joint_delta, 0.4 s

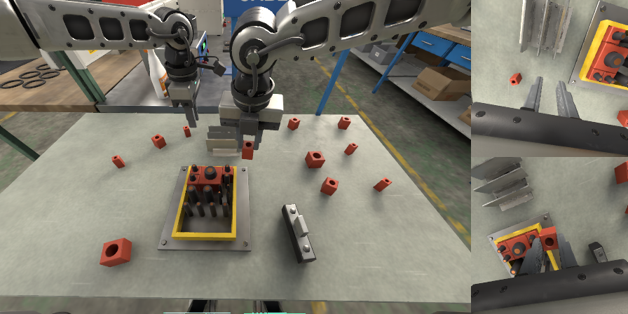R joints 119 18 -111 107 -73 72 90, 399 -31 149, 13 -2 -99, -14 -99 0, 26. L joints 108 25 -111 81 -71 81 -40, 510 120 135, 0 0 -100, -100 1 0, 24. Torso joints 409. Base. Head 0 49. Camera 118 0 419, 66 0 -75, 0 -100 0

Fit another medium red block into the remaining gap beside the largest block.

R478413523505488477524493 L499500501499501500500500 B500500500
